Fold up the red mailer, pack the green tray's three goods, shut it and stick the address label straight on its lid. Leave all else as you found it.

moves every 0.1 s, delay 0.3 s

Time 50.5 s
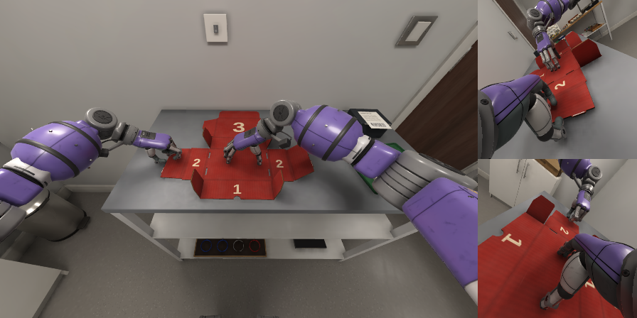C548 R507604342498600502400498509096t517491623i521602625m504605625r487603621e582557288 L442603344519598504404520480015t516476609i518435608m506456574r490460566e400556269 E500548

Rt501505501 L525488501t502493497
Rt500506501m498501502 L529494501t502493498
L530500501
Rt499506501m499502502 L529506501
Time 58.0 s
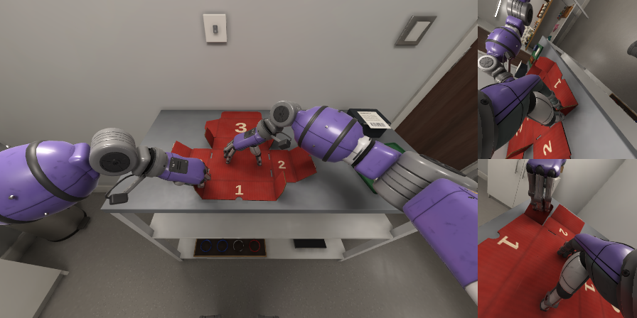C548 R507604342497600502401497510096t515490623i521602625m504604625r487603621e582557288 L472596313500594535400501499000t515460624i521447626m504447625r487449622e389552256 E500548

Rm500491502
hold
L500501504499500501500
L504497509496500501500e506499512
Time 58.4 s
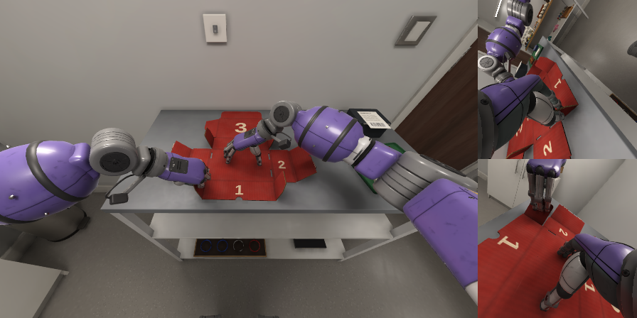C548 R507604342497600502401497510096t515490623i521602625m504603625r487603621e582557288 L472596313500594534400501499000t515460624i518447626m504447625r488449622e389552256 E500548

Rm501491502 L507494515493499500500e510499519
L507494521492499500500
L504495525491500500500m500504499r501507496
Rm501490502 L502497528491500500500
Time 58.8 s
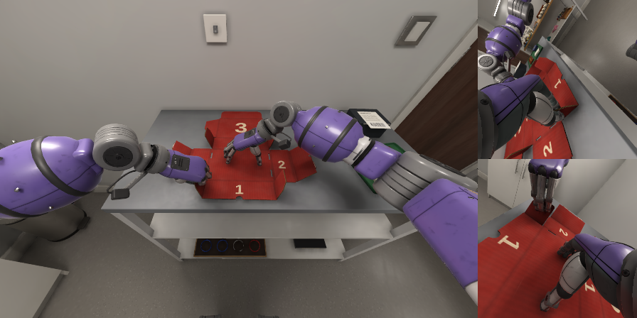C548 R507604342497600502401497510096t515489623i521602625m504603625r487603621e582557288 L474595315500596529400500499000t515460624i517448625m504447624r488449623e391551260 E500548

L501500528491499500500
L501504527491499500500t499474488m501503498r500505497
L501507526491499500500
L502510525491499500500
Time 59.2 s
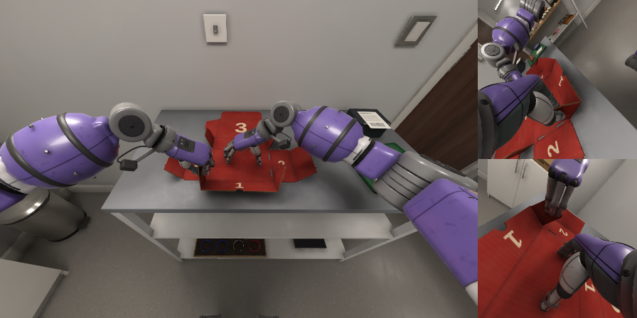C548 R507604342497600502401497510096t515489623i521602625m504603625r487603621e582557288 L475592323500599515400500499000t518461624i517449625m504448625r488450622e398552269 E500548

L502512523491500500500t498475489
L501515521491500500500
Rm501489503 L501516519492500500500
L501512513495499500500t497475489
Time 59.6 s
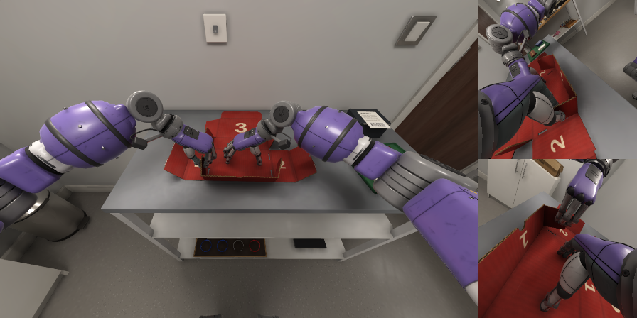C548 R507604342497600502401497510096t515489623i521602625m504603625r487603621e582557288 L475594331500600503400500499000t517460624i517448625m504448625r487450621e404553275 E500548

L501506507
hold
Lt495475488m500502499
L501504505t496481492i502512495r501503499
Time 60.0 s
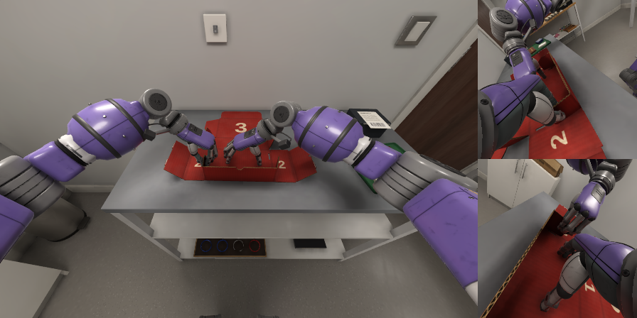C548 R507604342497600502401497510096t514489623i521602625m504603625r487603621e582557288 L475598335500600492400500499000t518460624i517449625m505448624r487450621e411554281 E500548

Rm502489502 L501502504501500500500t498493498i501504499m500501500r500501500
L501497502502500500500t500501500i500499500m500499500r500499500
Rt498507501 L501484500503500500500t500501500i499499500r500499500
L500470500504500500500t500501500i499498500m500498500r500498499
L500464501504499500500t500501500i499498500m500497500r500497500e492483501
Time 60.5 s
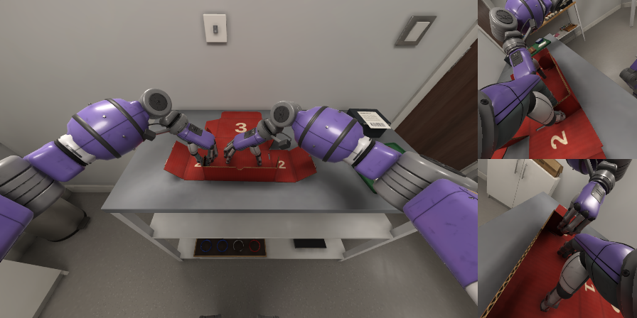C548 R507604342497600502401497510096t515489623i521602625m504603625r487603621e582557288 L475597335500600494400500499000t518462625i518448625m504448625r487450621e411554281 E500548

L500466506504499500500t499505499i499492500m500494500r500492500e496483503
Rm500488502 L499478524505498500500t498510499i501487500m500488500r500486500e506487509
L499491541506497500500t498511500i501487500m500487501r501489500
L498500549507496500500i503490500r500489501
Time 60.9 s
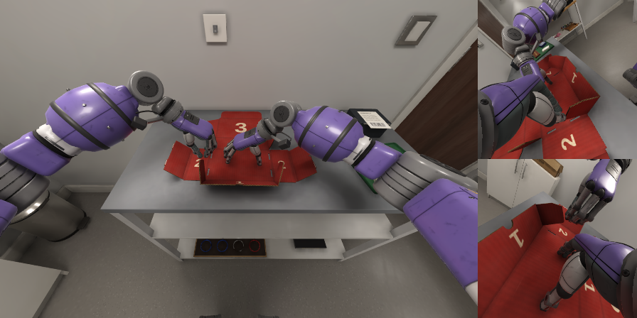C548 R507604342497600502401497510096t515490623i521602625m505603625r487603621e582557288 L475584335499600500400499498005t518464625i516444625m504444624r487446621e408548281 E500548

L498502552508495500500t499504500
L498506551508495501500i503498500
L498511546507496501500r500498500
Rt497506501m501488502 L499525531505497500500
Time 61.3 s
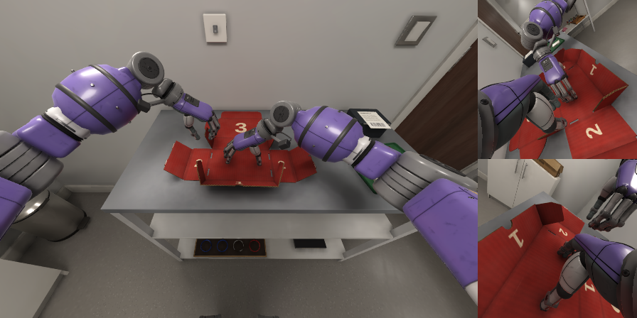C548 R507604342497600502401497510096t515490623i521602625m504603625r487603621e582557288 L474581354499600510400500492028t516475625i519431625m504431625r487432622e416545288 E500548

L499534516503499500500
Rm500487502 L499526506
hold
Rt497507501 L500503501
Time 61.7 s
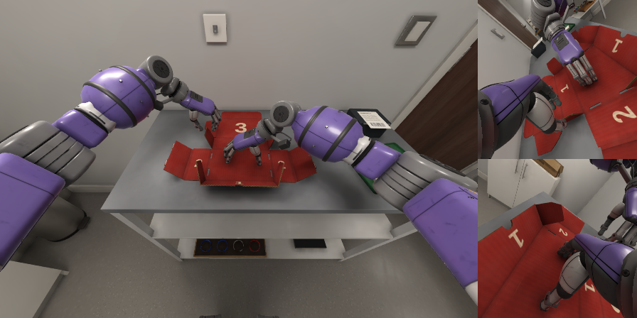C548 R507604342497600502401497510096t515490623i521602625m504603625r487603621e582557288 L473590367498599516401500488029t515475624i521431625m504431625r487430622e426547292 E500548

hold
Rm501488502
hold
hold
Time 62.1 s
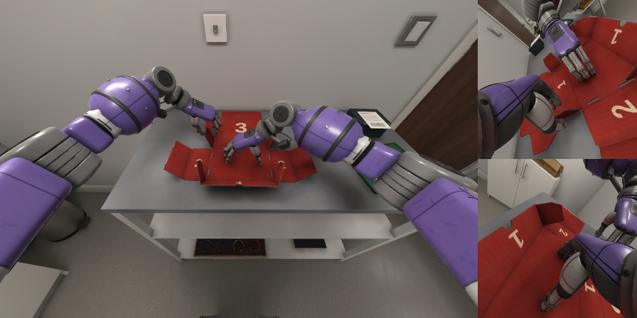C548 R507604342497600502401497510096t515489623i521602625m504603625r487603621e582557288 L473592368498598517401500488029t515475624i521431625m504431625r487430622e426548292 E500548

L501501502
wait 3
L500512501
L500521501t500498500i500502500m500503500r500503500e501505499
L500517502t500496500i500505500m500504500r500505500
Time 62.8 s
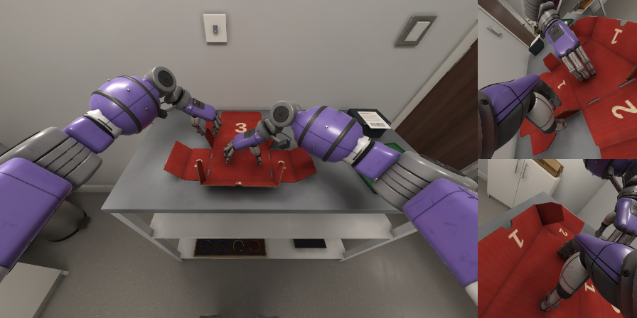C548 R507604342497600502401497510096t515489623i521602625m504603625r487603621e582557288 L474592368498598517401500488029t515475624i521431625m504431625r487430622e426548292 E500548

hold
Lt500496499i500502499
Lt501488497i500506498m500504499
Lt500499500i500501500m500501500
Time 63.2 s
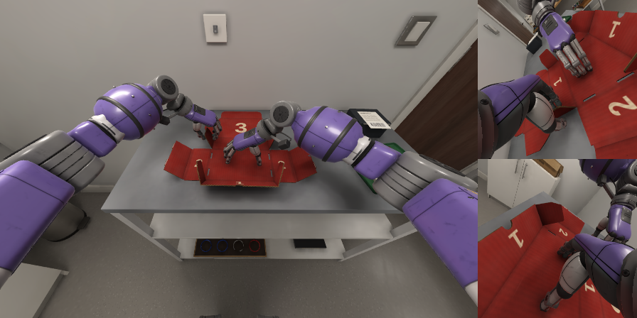C548 R507604342497600502401497510096t515489623i521602625m504603625r487603621e582557288 L474598368498598517401500488022t516472624i521434625m504435625r487434622e426550291 E500548

Lt500495499i500504500m500502499
Lt499506502i500498501m500499500
Lt499502501i500500501m500502500r500503500
Lt499500502i500502501m500503501r500505500
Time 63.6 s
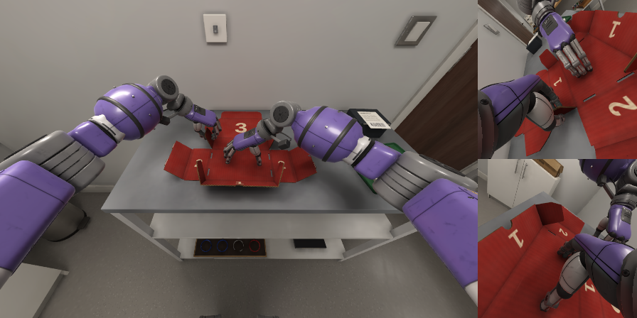C548 R507604342497600502401497510096t515489623i521602625m504603625r487603621e582557288 L474598368498598517401500488013t516466623i521438625m504437625r487435622e426550291 E500548

Lt500497500i500504500m500504500r500505500
Lt500495500i500506500m500505500r500506500
Lt500494500i500506500m500505500r500506500
Rm501487503 Li500505500m500505500r500506500
Lt500495500i500506500m500505500r500506500
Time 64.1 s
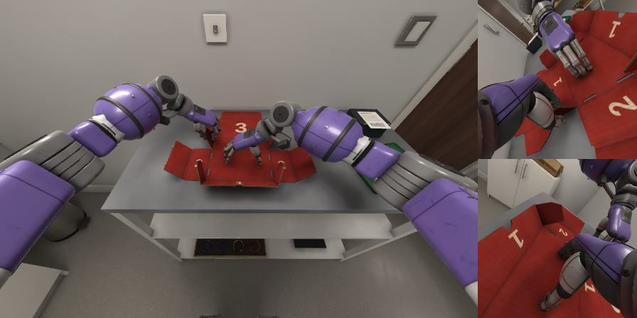C548 R507604342497600502401497510096t515489623i521602625m504603625r487603621e582557288 L474598368498598517401500488011t515467624i521440625m504440625r487440622e426550291 E500548

Lt500498500i500503500m500501500r501501500
Lt502485495i500508497m500503498r501504498
Rm500487502 Lt503472487i499514493m500507496r501506497
Lt505465480i498519489m500510494r501507497
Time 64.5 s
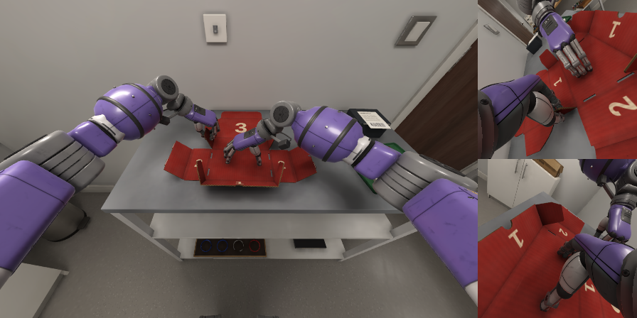C548 R507604342497600502401497510096t515490623i521602625m504603625r487603621e582557288 L474597368498598517401500489003t515463625i521445626m504445626r487445622e426550291 E500548

Lt505467482i498519490
Lt505467482i498520490m501512494
hold
hold
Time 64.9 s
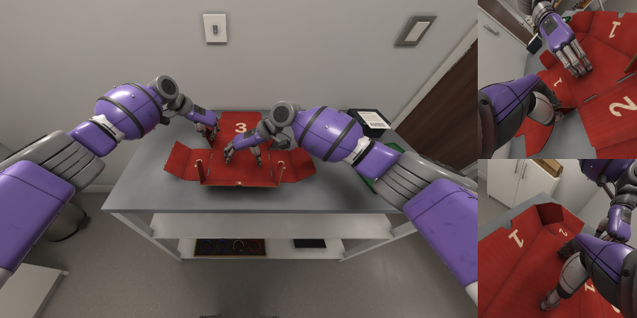C548 R506604342497600502401497510096t515490623i521602625m504603625r487603621e582557288 L474598368499598517401501489000t515460624i522447625m504445625r487445622e427550291 E500548

L502499494504502501500
L506496486508504501500
L505497479510505501500
L503499476510505501500i500519491m500510495
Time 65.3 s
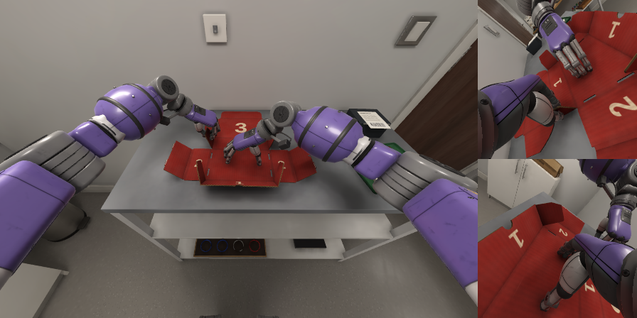C548 R506604342497600502401497510096t515490623i521602625m504603625r487603621e582557288 L474597367499598518401501490000t515459624i520447625m504445625r487445622e425550290 E500548

Rm499487502 L501503474510504501500
L500508474509503501500
L501514476508502502500
Rm497490502 L502519479506501504500t510467482i499520490m501508496
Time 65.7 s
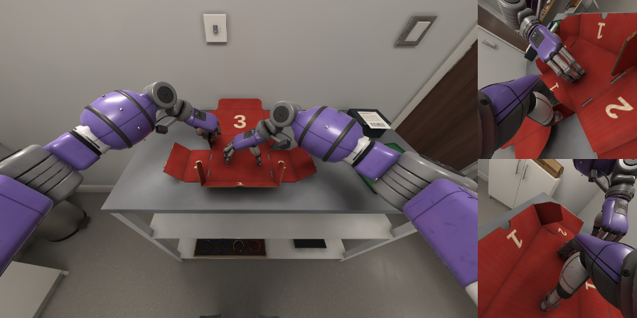C548 R506604341497600501400497509096t515490623i521602625m507602625r487603621e582557288 L476595360499594535400500497000t512459624i520448625m504447624r488447621e413554282 E500548

Rm497492502 L502524483504501507500t509467482
Rm496492502 L502528488501501507500
Rm496493502 L501528493499500506500
Rm496494502 L500528497498500504500
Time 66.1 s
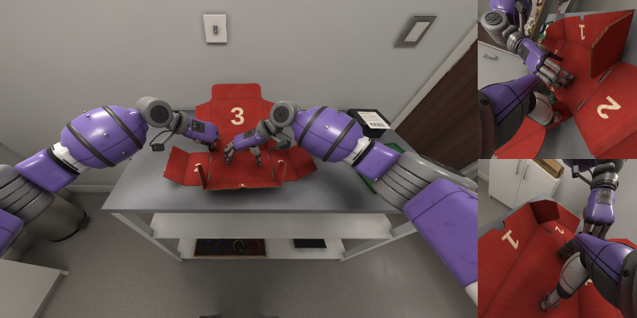C548 R507604341497600501400497509096t515490623i521602625m506599625r487603621e582558288 L476596354497588547400497498000t510459623i520447625m503447624r488448621e407556277 E500548

L500528500499501502500
Rt499506501m497495502 L499526502
Rt500506501m497496502 L498521504
hold
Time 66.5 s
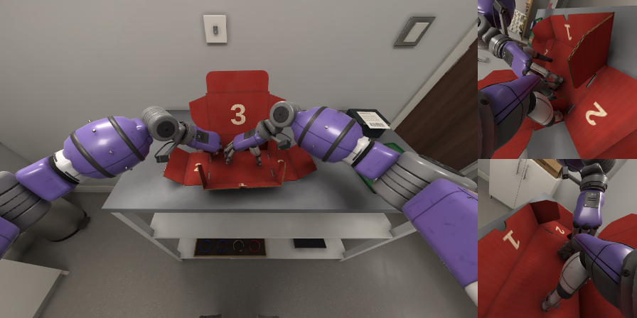C548 R506604341497600501400497509095t513490623i521602625m504599625r487603621e582558288 L477602350491586551400490498000t515459623i521446626m503449623r488451620e407558276 E500548

Rt501506501m498497502
hold
Rt502505501m498498503
hold
Rt502505501m497499502
R504511501498500497500t502505501m497499502
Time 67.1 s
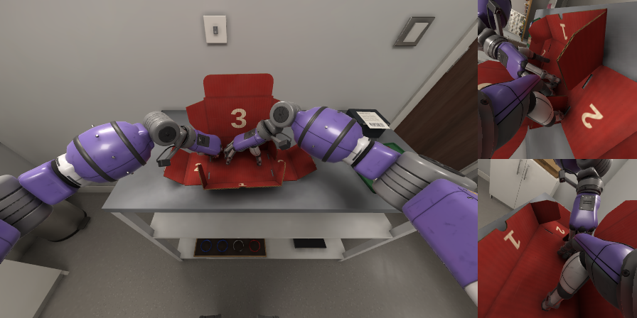C548 R507604342497600502400497509095t513491623i521602625m504600625r487603621e582558289 L477603350492585552400491499000t515460623i521447625m504450623r489453619e406559276 E500548

R508499499498498497500t503504501m497500502e506493501
R510485497498496497500t502509502i500493500m500493500r500493500e509486502
R510471497499496498500t501512501i500487500m502492499r500488500
R507463499500497499500t500512500i500488500m502493498r500487500
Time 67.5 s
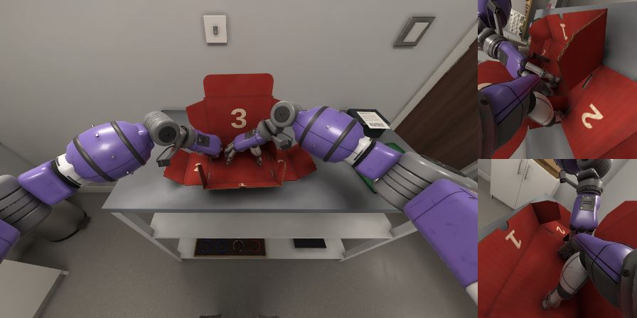C548 R508603340498600501400498507092t514495624i521602625m501602627r487603621e583557288 L477603350492585552400491499000t515460624i521447625m504450623r489453618e406558275 E500548

R504457501t500509499i500488500m501491499r500487500
R509458497500499500500t499510499i500487500m501489499r500487500
R521466488503499500500t499512500i500488500m500488500r500487500
R533479480505498500500t500511500i500488500m500488500r500488500
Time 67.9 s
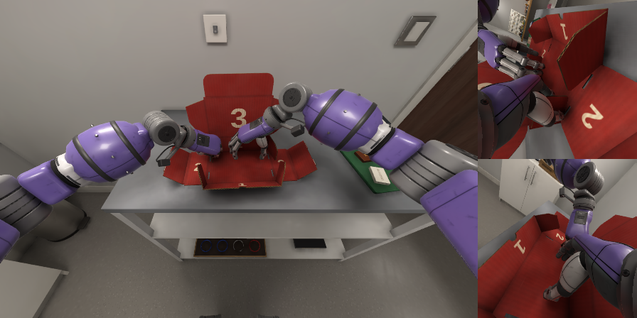C548 R512588338499600501400499503067t516508624i521588625m504592625r487589621e587549289 L477603350492585552400491499000t515460624i521447625m504450623r489453618e406558275 E500548

R539490476507498500500t500510500i500495500m500488500r500490500e543493470
R540499475507498500500t500503500i500495500m500489500r500495500
R537505477506497500500t500502500i500496500m500495500r500497500
R527514485504498500500t500502500m500497500
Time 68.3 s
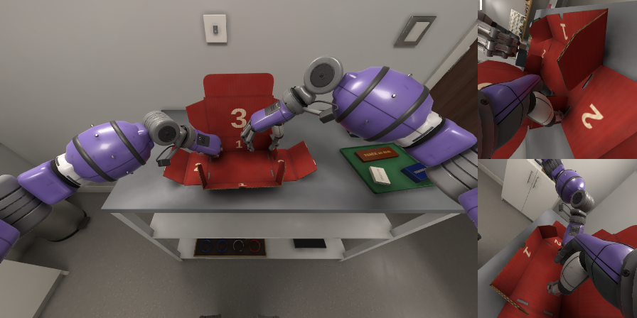C548 R524577330499600509400499500039t515520624i521573625m504576625r487573621e601545281 L477603350492585552400491499000t515460624i521447625m504450623r489453618e406558275 E500548

R514525494t501508498i500495499
R504532500t500501500i500499500
R500535502t500504500i500497500m500499500
R500526503t501510498i500494499m500496499
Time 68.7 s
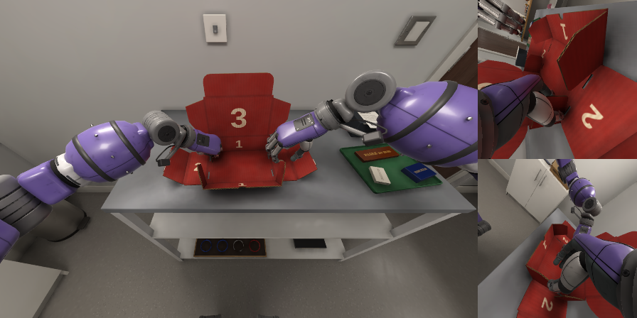C548 R536581322499599517400499498030t515524624i521569625m504570625r487570621e612545269 L477603350492585552400491499000t515460624i521447625m504450623r489453618e406558275 E500548

R500513503t500499500i500501500m500500501
Rm500501501
Ri500505501
Rt500498501i500501501m500499500r500495500
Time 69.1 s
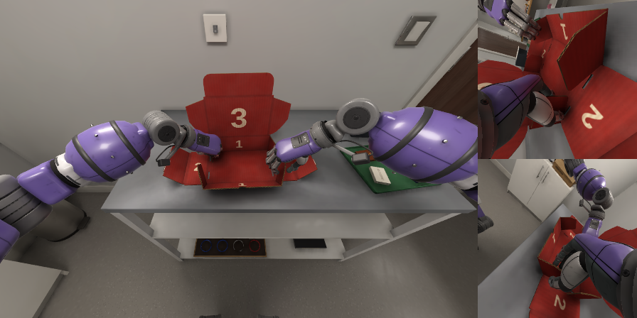C548 R536591322499599516400499498020t516531623i521564625m504568625r487570621e612549267 L477603350492585552400491499000t515460624i521447625m504450623r489453618e406558275 E500548

Rt500506499i500496499m500497499
Rt500501501i500498500r500499500
Rt500502500i500498500r500498500
Rt501509498i500494499m500497499
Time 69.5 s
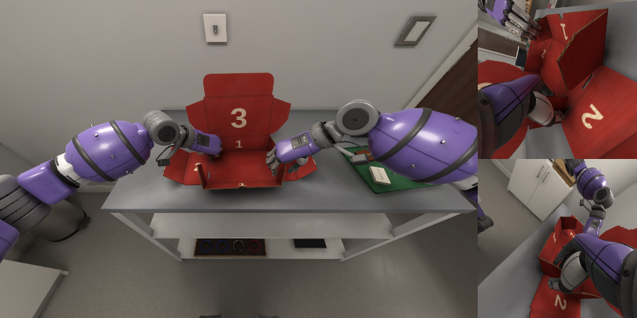C548 R536591322499599516400499498028t515525624i521569626m504569626r487568621e612549267 L477603350492585552400491499000t515460624i521447625m504450623r489453618e406558275 E500548

Rt500501500i500498500m500499500r500498500
Rt500505499i500497499m500499500
Rt501511497i500494498m500497499
Rt500501501i500497501m500496501r500496500
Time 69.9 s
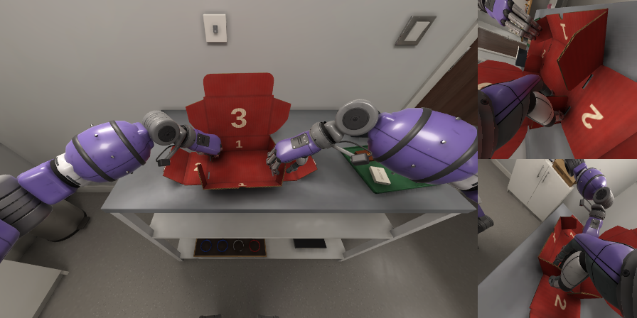C548 R536591322499599516400499498017t516532623i521563625m504565624r487565621e612549267 L477603350492585552400491499000t515460624i521447625m504450623r489453618e406558275 E500548

Rt499499502
Rt499497502i500499501m500497501r500496500
Rt500502501i500495500m500495500r500496500
Rt500505500i500494500m500494500r500496500
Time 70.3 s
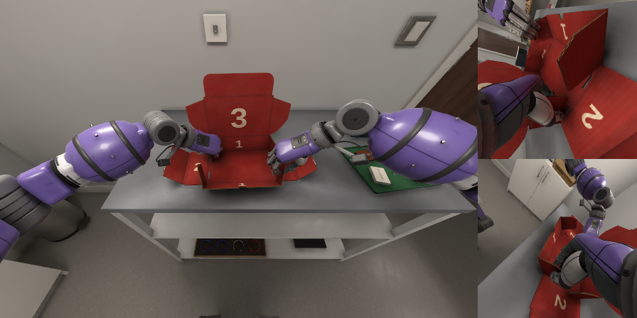C548 R536591322499599516400499498011t515535624i521560625m504562625r487562621e612549267 L477603350492585552400491499000t515460624i521447625m504450623r489453618e406558275 E500548

Rt500505500i500495500m500495500r500496500
Rt500505500i500494500m500494500r500495500
Rt500502499i500498499m500499499r500495500
Rt501511496i500493497m500498498r500493500
